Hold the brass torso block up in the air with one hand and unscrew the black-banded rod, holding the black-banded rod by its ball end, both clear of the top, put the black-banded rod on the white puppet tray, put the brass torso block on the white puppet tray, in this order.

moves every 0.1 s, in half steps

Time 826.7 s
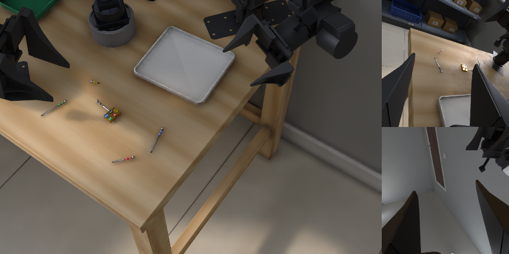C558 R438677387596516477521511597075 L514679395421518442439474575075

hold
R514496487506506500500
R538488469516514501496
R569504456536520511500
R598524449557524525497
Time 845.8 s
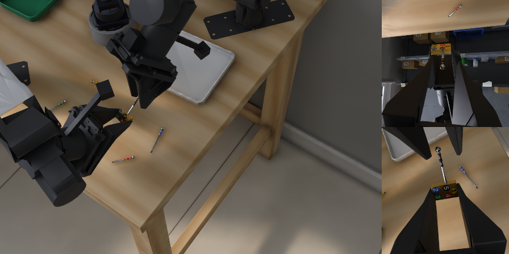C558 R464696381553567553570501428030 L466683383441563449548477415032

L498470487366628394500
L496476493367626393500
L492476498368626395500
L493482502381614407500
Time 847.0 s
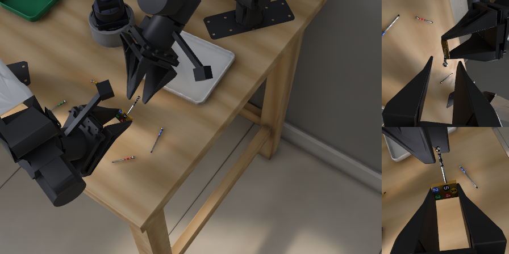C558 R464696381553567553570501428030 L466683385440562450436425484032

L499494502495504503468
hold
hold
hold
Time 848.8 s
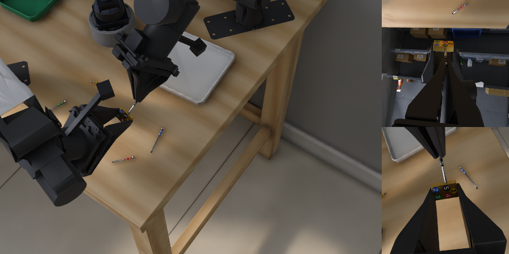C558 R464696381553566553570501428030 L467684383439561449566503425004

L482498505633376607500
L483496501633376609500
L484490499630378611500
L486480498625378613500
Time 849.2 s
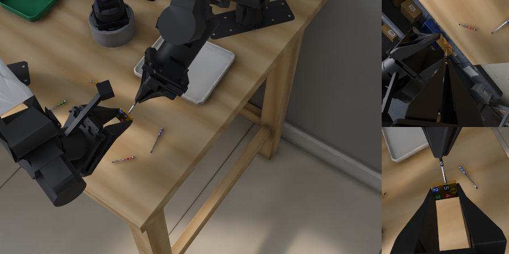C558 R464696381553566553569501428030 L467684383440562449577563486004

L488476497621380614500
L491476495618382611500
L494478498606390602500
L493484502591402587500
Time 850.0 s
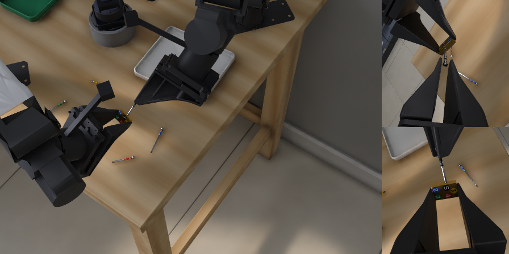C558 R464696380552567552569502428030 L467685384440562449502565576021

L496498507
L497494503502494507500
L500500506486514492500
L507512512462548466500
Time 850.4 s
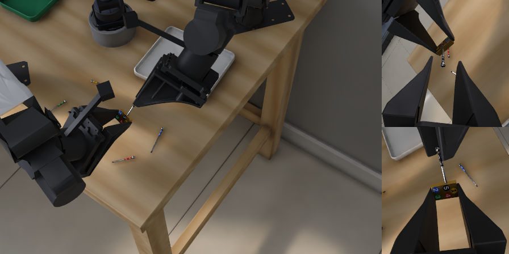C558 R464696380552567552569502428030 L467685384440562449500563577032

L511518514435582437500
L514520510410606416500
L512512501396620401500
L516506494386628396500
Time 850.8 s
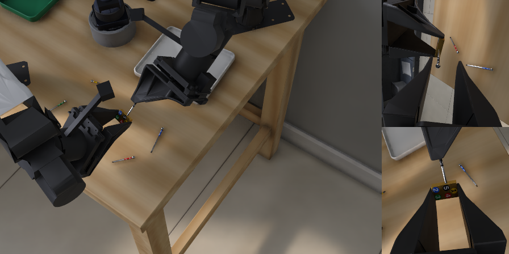C558 R464696380552567552569502428030 L468686385440563450547578542032

L517506492382632391500
L517504486380632388500
L515498484379632388500
L515486484375630387500
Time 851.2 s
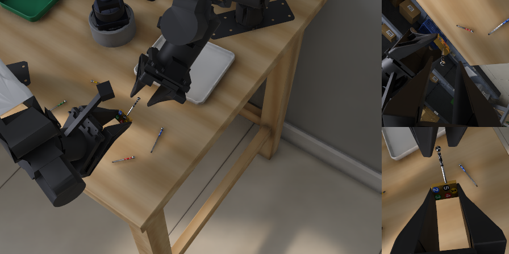C558 R464696380552567552569502428030 L468685384440563450580551468032

L514482481372628388500
L512484481372628388500
L508478481370628389500
L504466478367626393500
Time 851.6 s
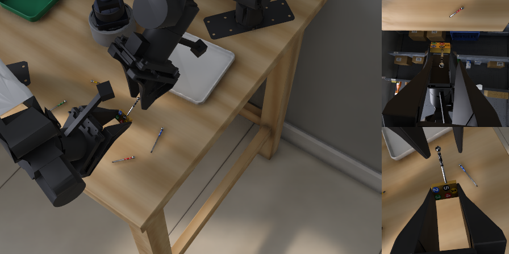C558 R464696380552567552569502428030 L467684383441563450554485417032

L501464484366628394500
L497472489366626394500
L492476491368626395500
L487478496368626395500
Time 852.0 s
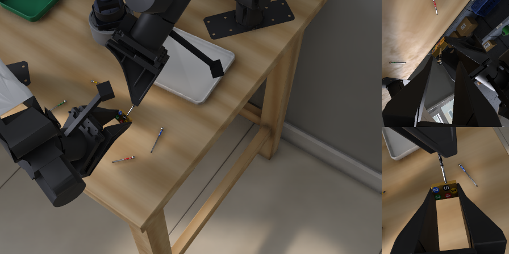C558 R464696380552567552569502428030 L466682383440562450489431428032

L489482501381616407500
L497490503403596426500
L501492502428572448500
L500492500
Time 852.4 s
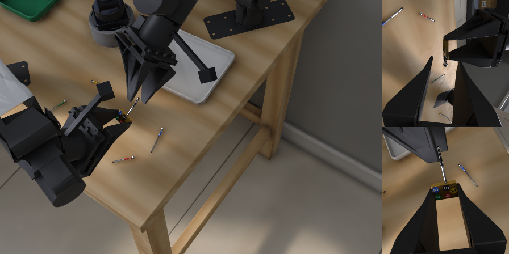C558 R464696380552567552569502428030 L467684384440563451441424473032

hold
hold
hold
L498488499492506500468
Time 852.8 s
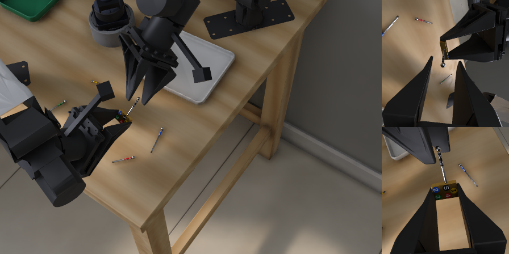C558 R464696380552567552569502428030 L466683384440563450435425484032

hold
hold
L499492502
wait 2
L501498504513486514500
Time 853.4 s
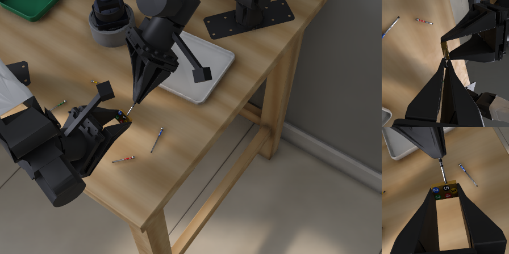C558 R464696380552567552570502428030 L466683384440563450435426484004

L506514508543456531500
L509522513576424553500
L511522514602398571500
L508520515621384585500
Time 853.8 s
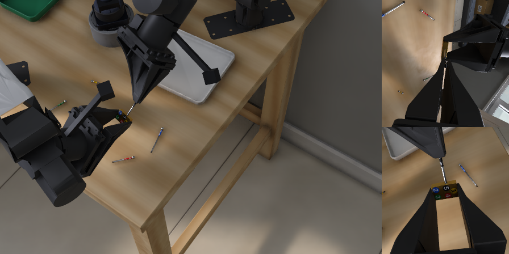C558 R464696380552567552570501428030 L466684384439562451459422452004

L505518518630374592500
L500514521634370597500
L496508522637368600500
L492504521637368602500
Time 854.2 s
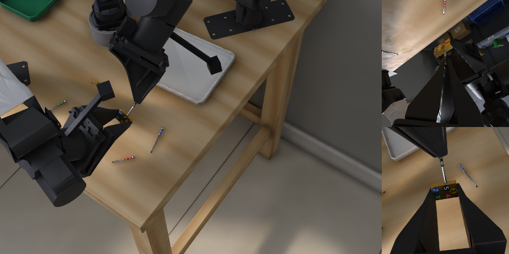C558 R464696380553567552569501428030 L467684383439562451525456414004

L488498519637370602500
L485496516634372604500
L482498511632374605500
L481496507629376606500
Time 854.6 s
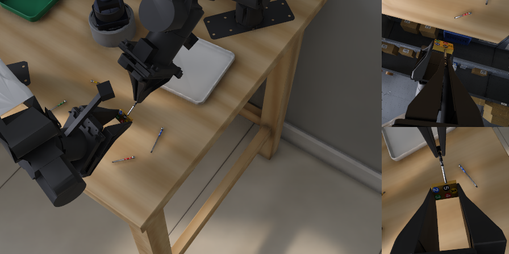C558 R464696380553567552569502428030 L467685383440562450575522438004

L482494503628376606500
L484488499627376608500
L485478496622376610500
L488474492620378612500
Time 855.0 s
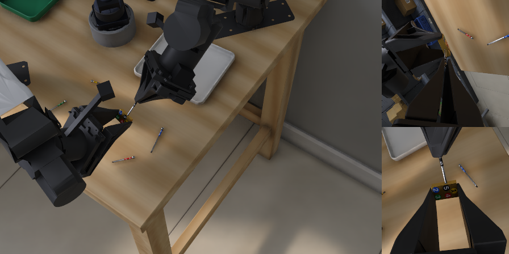C558 R464696380552567552569502428030 L467685383441563450570571507004

L490476493614380608500
R500506500 L491480495603388599500
L492484500588402584500
L491490504568422566500
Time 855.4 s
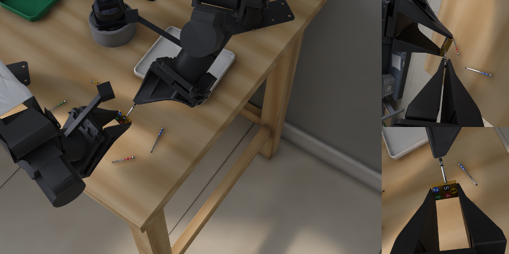C558 R464697380552568552569502428030 L467685384441563449522573565004

L492496506547446545500
L494498507529466529528
hold
hold
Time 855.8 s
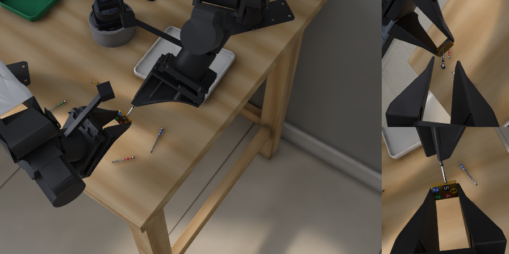C558 R463697380552568552570501428030 L466685384441563450501563578032

hold
L501502504486514492500
L507514512462548466500
L513524514435582437500
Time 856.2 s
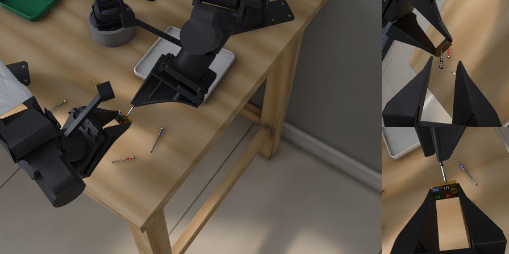C558 R463697380552568552570501428030 L467686385441563450507566575032

L511524512412608416500
L512518501397622403500
L514510494386630396500
L517508490381634393500
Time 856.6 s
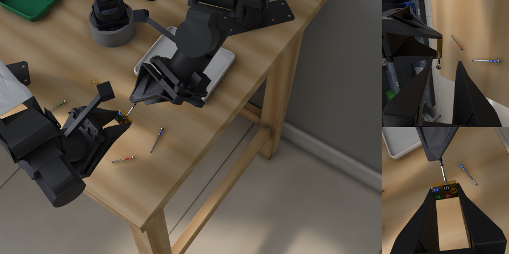C558 R463697380552568552570501428030 L467687384441564450560576526032

L518504487380634390500
L517496484379634388500
L518484480374632388500
L517478478372630390500
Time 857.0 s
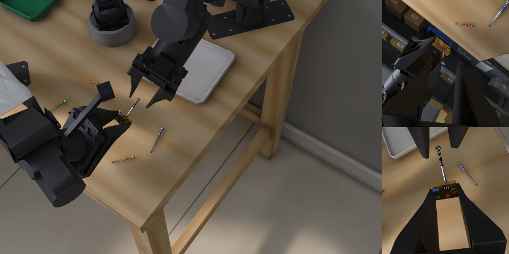C558 R463697380552568552570501428030 L467685383441563450580536451032

L513478477369628391500
L511472478367628391500
L506464481367628393500
L502466486367628393500
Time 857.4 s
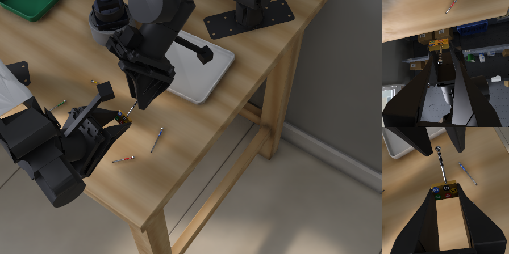C558 R463697380552568552570501428030 L466683382440562449540468414032

L497474489367628393500
L493478494367628393500
L488478497366628394500
L489480501379618407500
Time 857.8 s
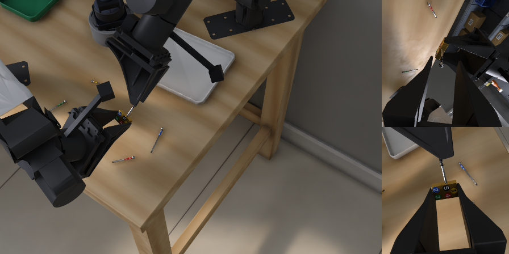C558 R463697380552568552570502428030 L466683383440563450471425440032

L498488501401596425500
L500492500428572448500
hold
hold
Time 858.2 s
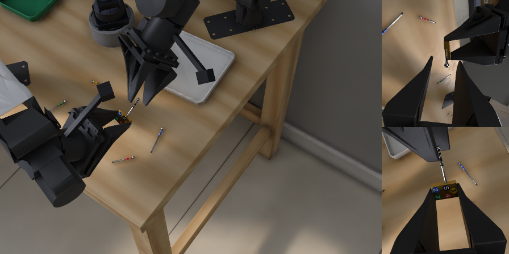C558 R463697380552568552570502428030 L467684384441563451437425479032

hold
hold
L498490499489506501468
hold
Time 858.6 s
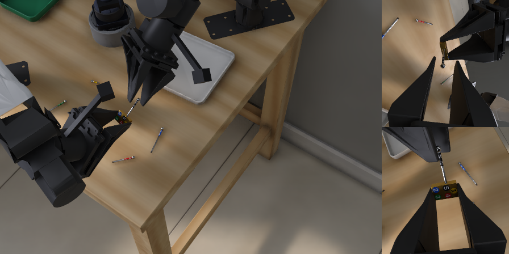C558 R463697380552568552570502428030 L466683384440563450435426485015

L500492500493504502500
hold
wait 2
L501498502513486512500
L508512509545456532500
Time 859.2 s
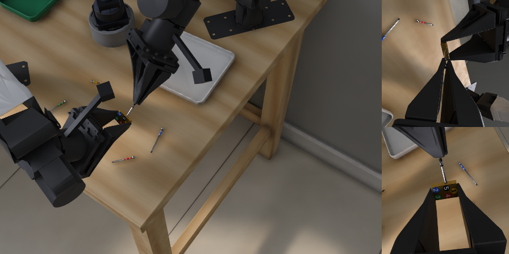C558 R463697380552568552570501428030 L466684384440563450435425484004

L511520514576424553500
L512520516604398572500
L510520517621382585500
L505518520630374592500
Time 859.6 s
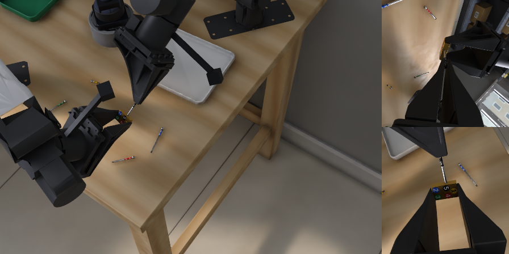C558 R464697380552568552570501428030 L467684383439562451472425439004

L498514522634370597500
L492510521637368600500
L490506520637368602500
L487500517637368602500
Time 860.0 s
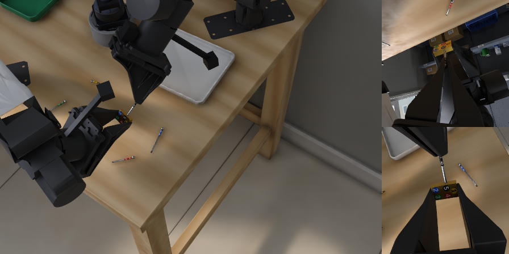C558 R464697380552567552570501428030 L467685383440563451540470413004

L483498514634370604500
L481500509631372607500
L480498505629372606500
L480496498629374608500
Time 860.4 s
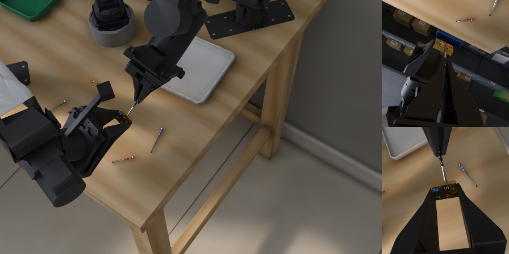C558 R464697380552567552570501428030 L467685383440563450579537452004

L480488496626374610500
L483478493621376612500
L486474492618376611500
L491474489612380608500
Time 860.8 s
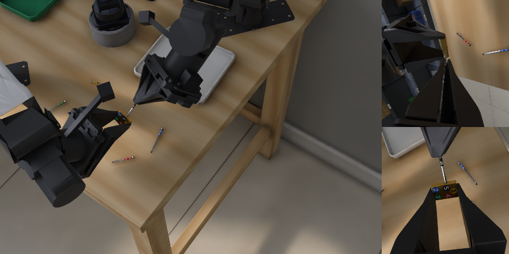C558 R463697380552568551569502428030 L467685383440563450560576525004

L492476491603388599500
L492484498588402584500
L493490502568422566500
L494494505547446545500
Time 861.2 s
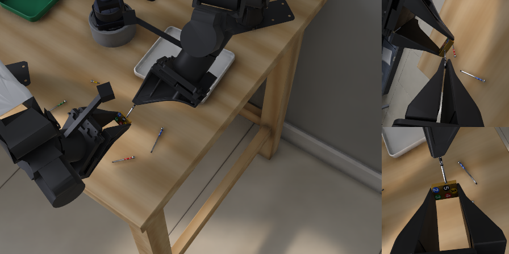C558 R463697380552569551569502428030 L466685384440562449512569571004

L496498505530466527528
hold
hold
hold
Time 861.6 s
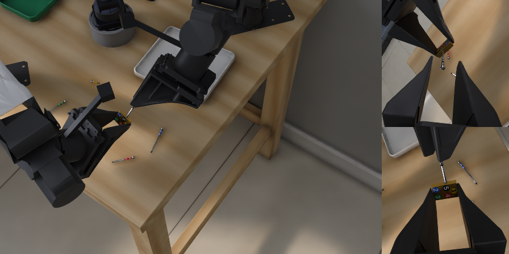C558 R463697380552569551569502428030 L466685384441563450500562578032

L503502505486514490500
L509512511461548464500
L513520514435580437500
L516522511412606416500
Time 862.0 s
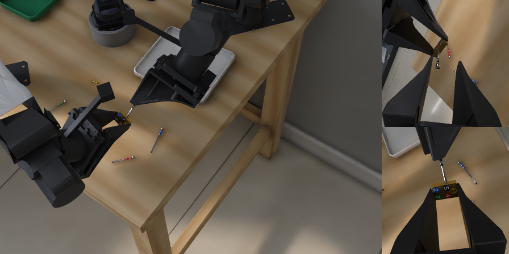C558 R463697380552569551569502428030 L467687385441564451520571568032

L514518502397622403500
L518514497388630397500
L521512494383634393500
L522510488380634390500
